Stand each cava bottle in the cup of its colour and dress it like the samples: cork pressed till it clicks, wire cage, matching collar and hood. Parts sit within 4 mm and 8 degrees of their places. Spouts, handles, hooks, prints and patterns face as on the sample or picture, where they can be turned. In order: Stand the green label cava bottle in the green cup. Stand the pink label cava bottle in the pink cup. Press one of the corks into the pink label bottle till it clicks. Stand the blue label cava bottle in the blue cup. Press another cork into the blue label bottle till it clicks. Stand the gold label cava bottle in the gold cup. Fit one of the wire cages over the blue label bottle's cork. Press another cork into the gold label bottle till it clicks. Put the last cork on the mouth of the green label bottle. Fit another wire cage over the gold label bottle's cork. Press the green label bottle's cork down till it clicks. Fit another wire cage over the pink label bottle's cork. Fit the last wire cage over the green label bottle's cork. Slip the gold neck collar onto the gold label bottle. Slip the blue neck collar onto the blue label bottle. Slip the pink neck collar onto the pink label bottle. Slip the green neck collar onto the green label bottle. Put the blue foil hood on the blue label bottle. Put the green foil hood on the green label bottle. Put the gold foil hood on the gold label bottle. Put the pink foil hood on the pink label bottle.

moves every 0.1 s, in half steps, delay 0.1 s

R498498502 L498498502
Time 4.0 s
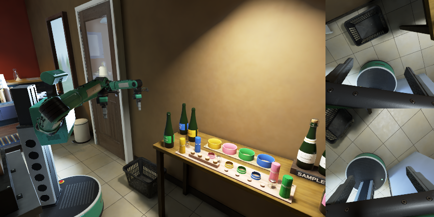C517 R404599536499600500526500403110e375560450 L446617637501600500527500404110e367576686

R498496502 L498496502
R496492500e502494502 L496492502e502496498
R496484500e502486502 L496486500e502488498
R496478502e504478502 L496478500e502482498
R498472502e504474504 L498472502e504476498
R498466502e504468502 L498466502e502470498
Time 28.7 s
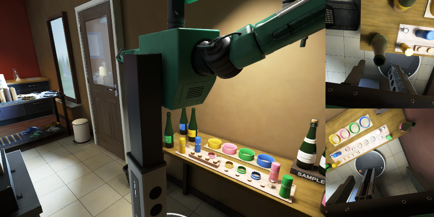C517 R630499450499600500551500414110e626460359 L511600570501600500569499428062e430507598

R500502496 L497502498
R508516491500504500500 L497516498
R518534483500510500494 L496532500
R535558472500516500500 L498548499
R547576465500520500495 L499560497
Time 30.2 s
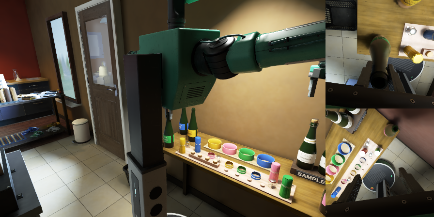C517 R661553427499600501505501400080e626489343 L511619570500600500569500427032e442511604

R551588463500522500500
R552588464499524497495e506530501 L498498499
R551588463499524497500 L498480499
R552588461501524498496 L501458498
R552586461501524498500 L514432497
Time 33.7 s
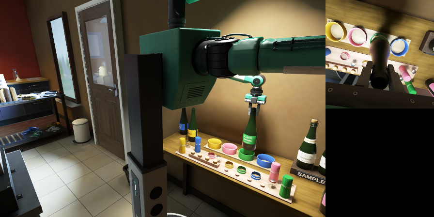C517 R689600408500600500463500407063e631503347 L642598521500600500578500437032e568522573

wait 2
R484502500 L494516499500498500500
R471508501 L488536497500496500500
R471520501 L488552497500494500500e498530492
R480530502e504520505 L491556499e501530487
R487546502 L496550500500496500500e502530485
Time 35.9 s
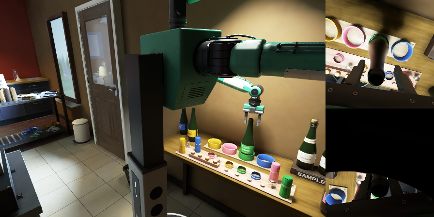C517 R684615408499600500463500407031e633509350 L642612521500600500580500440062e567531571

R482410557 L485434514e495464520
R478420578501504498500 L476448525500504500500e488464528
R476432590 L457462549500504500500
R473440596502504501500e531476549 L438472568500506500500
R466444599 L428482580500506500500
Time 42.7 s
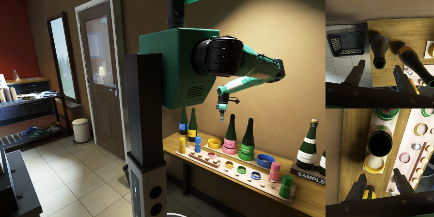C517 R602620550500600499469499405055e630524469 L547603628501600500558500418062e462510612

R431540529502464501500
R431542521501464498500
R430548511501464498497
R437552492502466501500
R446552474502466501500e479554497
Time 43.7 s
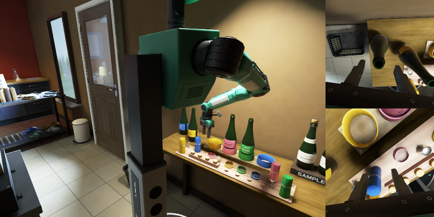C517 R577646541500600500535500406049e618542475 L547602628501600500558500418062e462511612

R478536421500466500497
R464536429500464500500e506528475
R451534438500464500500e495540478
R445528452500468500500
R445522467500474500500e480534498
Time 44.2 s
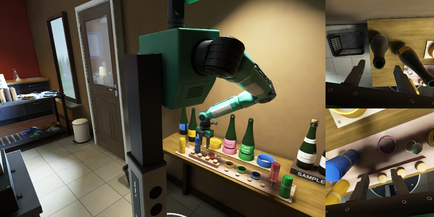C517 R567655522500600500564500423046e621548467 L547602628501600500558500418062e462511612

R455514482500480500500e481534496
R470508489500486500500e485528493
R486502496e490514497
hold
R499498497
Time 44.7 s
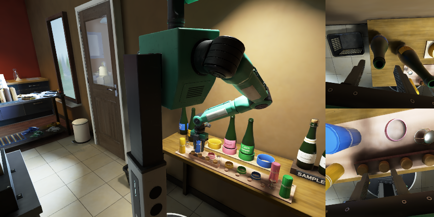C517 R559658519500600500574500432046e617555466 L547602628501600500558500418062e462510612

hold
R500500496
R506512490
R511526486
R510536487
R506538494e487532487
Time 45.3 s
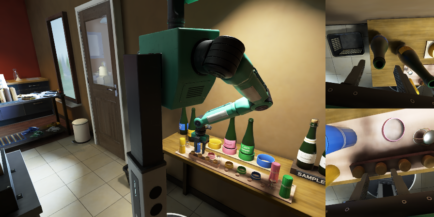C517 R561662517500600500574500432046e617557464 L547602628501600500558500418062e462510612

R501532498e484536483
R500522500500500500460e486530485
R499512497500500500460
R499506497501500498462
hold
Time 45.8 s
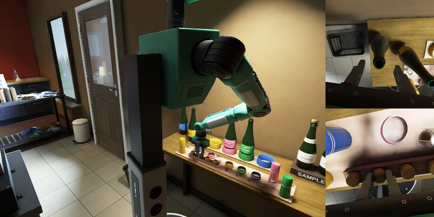C517 R561669517500600500574500432026e614564461 L547602628501600500558500418062e462510612

hold
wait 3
R499500497
R499484497
R500464496
R507442500
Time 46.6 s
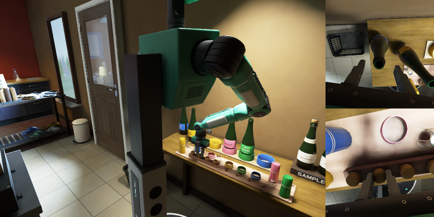C517 R561668517501600500574499432025e615564461 L547603628501600500558500418062e462511612

R518428501e534456502
R531416507e541444502
R544410512e543440498
R552410515e544438494
R556412515e540438492
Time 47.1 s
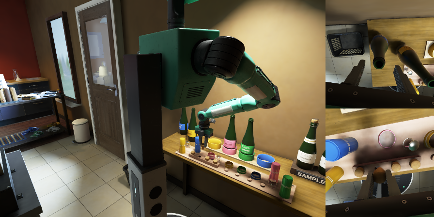C517 R568648519501600500574500432025e625551460 L547602628501600500558500418062e462511612

R558414516e537438489
R558414516e533440487
R558414516e531440488
R560414517
R560416520
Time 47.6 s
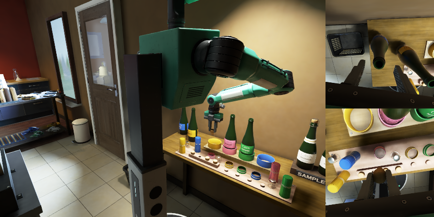C517 R583625524500600500573500432025e635534456 L547602628501600500558500418062e462510612

R563418519
R565420520
R568422523e513448494
R570430528
R571436529
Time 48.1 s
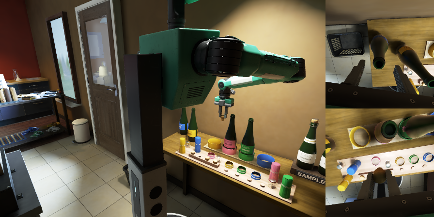C517 R601603531500600500573500432025e641520452 L547602628501600500558500418062e462510612

R563454527
R554468523
R538482518
R528490512
R513496506
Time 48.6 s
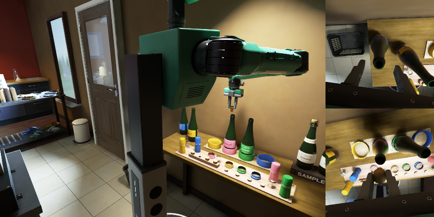C517 R617592538500600500573500432025e642515452 L547602628501600500558500418062e462510612

hold
hold
hold
hold
R502512497
R503524499
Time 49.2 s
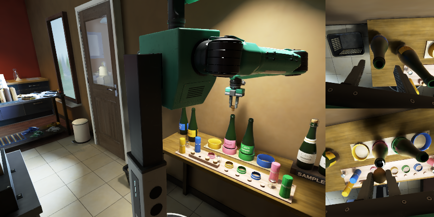C517 R618592539500600500573500432025e642515452 L547602628501600500558500418062e462510612

R503528499
R501522498e495510509
R499516497
R499510497
R499508497
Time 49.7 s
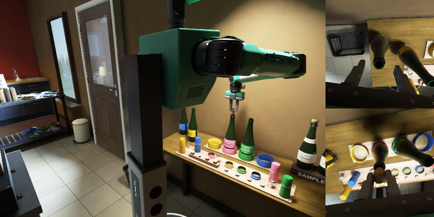C517 R619598540500600500573500432025e641518453 L547602628501600500558500418062e462511612

R499508497
R498512496
R498516496
R499520497
R499520497
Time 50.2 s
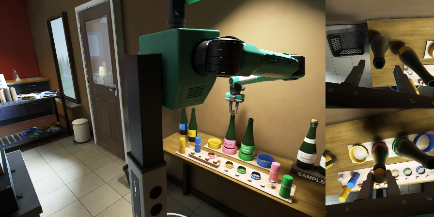C517 R619602540500600500573500432025e640520453 L547602628501600500558500418062e462511612

R499520497
R500522496
R499528495
R499530495
R499532495
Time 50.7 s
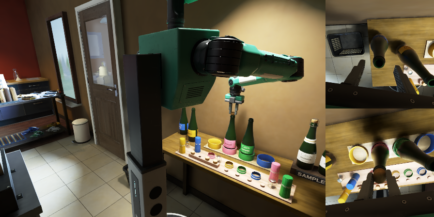C517 R619603540500600501573500432025e640521454 L546602628501600500558500418062e462511612

R499530495
R499522495
R499512495
R499506495
R499500495e499498502
Re498498503
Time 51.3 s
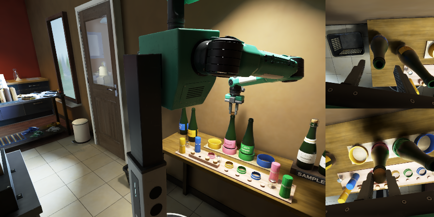C517 R619603540500600500574500432025e640522453 L547603628501600500558500418062e462511612

hold
hold
hold
R499496497
R499494497
R499492497
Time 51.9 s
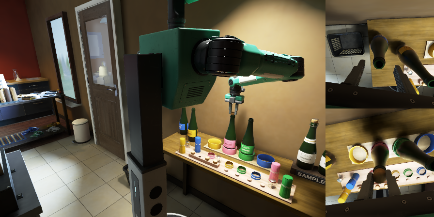C517 R619603540500600500574500432025e640521453 L547602628501600500558500418062e462510612

hold
hold
hold
R499494497500500500531 L498500496
R498496496 L495510497
R498500496500500500518 L494524499
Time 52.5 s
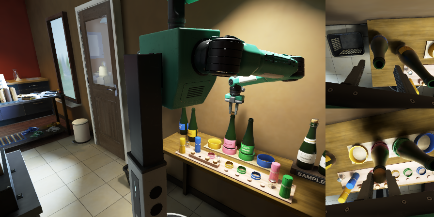C517 R619603540500600500573500432029e640521453 L547603628501600500558500418062e462510612

L495542497
L497552498
L498548496
L498536496
L498526496
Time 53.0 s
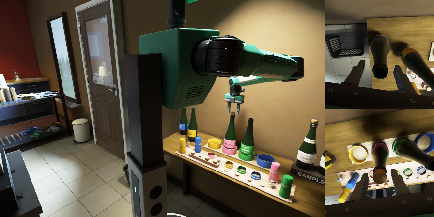C517 R619603540500600500573500432047e640521453 L546614628500600500558500418062e465513613

L500516496500500500460
L499510497502500501460
L501504498502500501460
L499500497500500500468
hold
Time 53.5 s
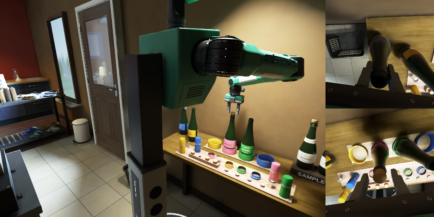C517 R619603539500600500573500432047e640521453 L546618628500600500558500418031e467515613

hold
hold
hold
R499484497 L499480497
R497474493 L499456497
R487486483 L497426493
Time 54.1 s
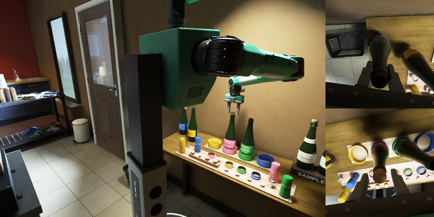C517 R619602540500600500573500432047e640520453 L546618628500600500558500418031e466515613

R475510468 L490404485501498498500
R464538455e504518486 L485388479501496498500
R457558448e502528485 L479388473501494498500
R451572445e498538487 L475388471501494498500
R451578445e497544486 L474390470501496498500
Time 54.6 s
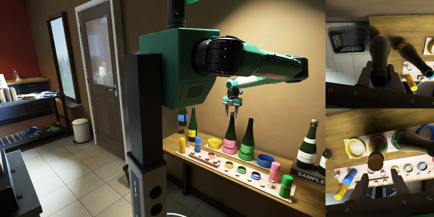C517 R612608532500600500573500432047e642523449 L542594624500600500560500420031e455509610

R453578446e495548485 L473390467501496498500
R453578446e492552486 L475390464501494498500
R453576446e490548489 L479392457501494498500
R451578445500500500497e487550490 L486394450501496498500
R451578445e486552489 L497398442501496498500
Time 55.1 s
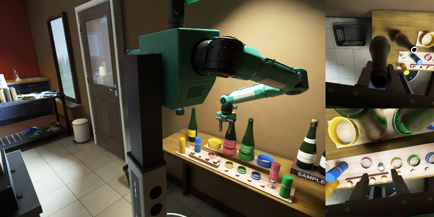C517 R599629518500600500573500432047e640535445 L536566616500600500564500423031e443506605

R453578446e484552488 L509404435501496498500
R457574448e481552489 L525416424501496498500
R457572451e479552488 L539428416501494498500
R463562457e481544489 L551444412
R468550464e484536492 L562458409500496500500
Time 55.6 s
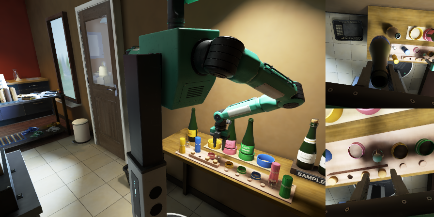C517 R587650504500600499573499432044e636549441 L539543598500600500567500426031e448503607

R476536474e487526494 L569472409500496500500e599468529
R485524482e491518495 L574484409501494498500e607466525
R494508491e497508498 L574490412501494498500e611470518
R496502495e500502500 L576494413500496500500e619474511
L576496413500496500500e623474505
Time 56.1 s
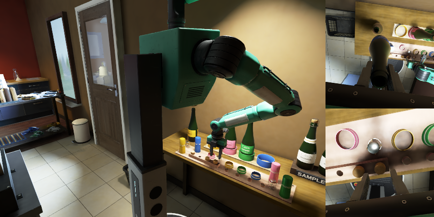C517 R581659498500600500574499432044e633555440 L557537575500600500570500429031e474495614

R499498497 L576496413500496500500e627476495
L576496413500496500500e625476487
L576496413500496500500e626478478
L575494414501494498500e621482470
L576494413501494498500e618484464
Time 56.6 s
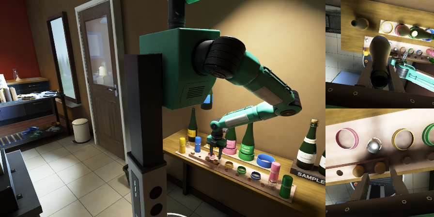C517 R581659498500600499574499432044e633555440 L578537553499600500573500432031e507489612

L576494413e613484456
L575494414500496500500e611488448
L575494414500494500500e605488442
L573496413e598490438
L573496413501496498500e591490434
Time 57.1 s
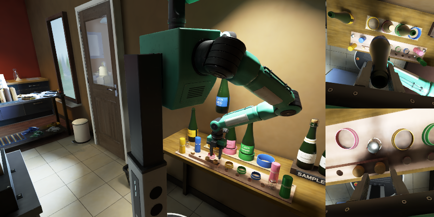C517 R581659498500600499574499432044e633555440 L599537530499600500576501436031e537485599

L574494416501494498500
L576494417
L576498417498496499500
L576506420498496499500
L578516425500494500500e568512415
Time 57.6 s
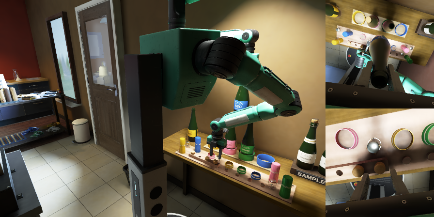C517 R581659498500600500574499432044e633556440 L619538507500600500579500439031e561483579

L579530435e560516417
L580544445501496498500e552528422
L575560461501496498500e544542431
L569574479500494500500e539556439
L559586498500494500500e526558457
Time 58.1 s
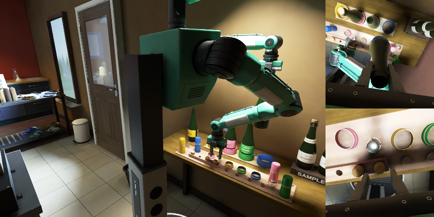C517 R582659498500600500574500432044e633556440 L641548490500600500582500442031e576490558

L548594513500496500500e521562466
L540598527500496500500e514564476
L534596532500496500500e510562480
L528596538500496500500e509562482
L524590538500496500500e506558483
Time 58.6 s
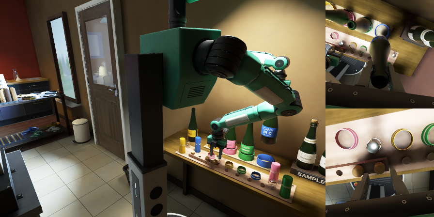C517 R582659498500600500574500432044e633555440 L655574493500600500584500446031e581505549

L513552524
L503516511
L495496504
hold
hold
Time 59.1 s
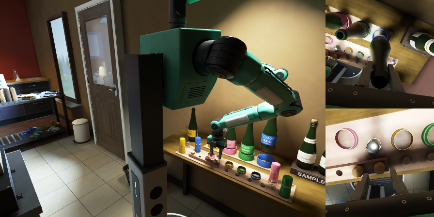C517 R582659498500600500573500432044e633555440 L659587498500600500585500448031e582513547

hold
L497496505
R498500503 L494496506
R495500504
hold
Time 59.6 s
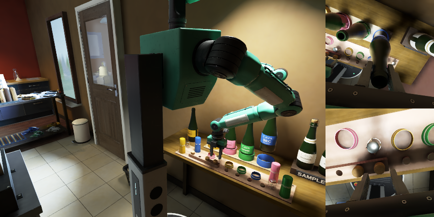C517 R582660498500600500574500432044e633556440 L659587498500600500585500448031e582513548

hold
hold
L505520510500498500500
L512546519500496500500
L510548518
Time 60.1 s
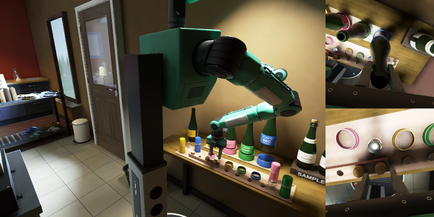C517 R581660498500600500574499432044e633556440 L659589499500600500586500448031e582515548

L507528511
L501510505
hold
hold
hold
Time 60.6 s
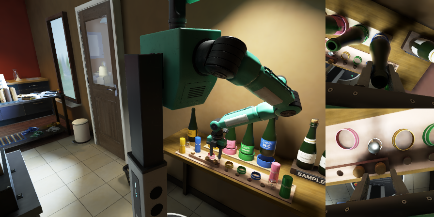C517 R581660498500600500574500432044e633556441 L662598502500600500586500449031e582520545

hold
hold
L497494498
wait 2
L496494500
hold
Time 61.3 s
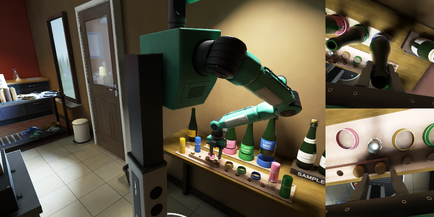C517 R581660498500600500574500432044e633556440 L662597502500600500586500449031e582520545

hold
L497514498
L495536497500498500500
R496498500 L493554496e503534476
L494558499e501536475
L496548500500498500500e501534475
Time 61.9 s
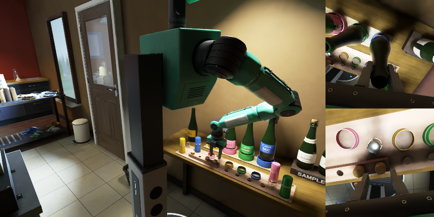C517 R581660498500600500573499432044e633556441 L662605501500600500587500450031e582524543

L496536500e504528474
L496524500
L495520501500500500530
L496510500
R497502501 L496506500
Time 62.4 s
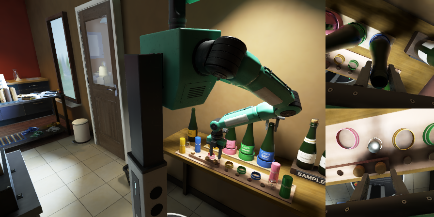C517 R581660498500600500574500432044e633556441 L662616501500600500587500451046e581531539

R500514500
R501526498
R501532498
R500532500502500501500 L497496501
R497526501
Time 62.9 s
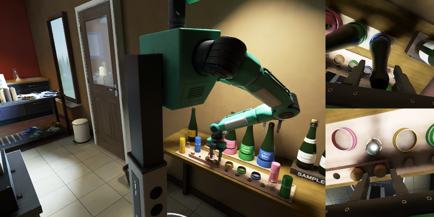C517 R581665498500600499573499432044e631559440 L662617501500600500587500451061e581532538

R498518499500500500460 L497494501
R498510499500500500460 L496476500
R497504501500500500466 L495454501
L496438502500502500500
Re500498507 L495432504500504500500e503460518
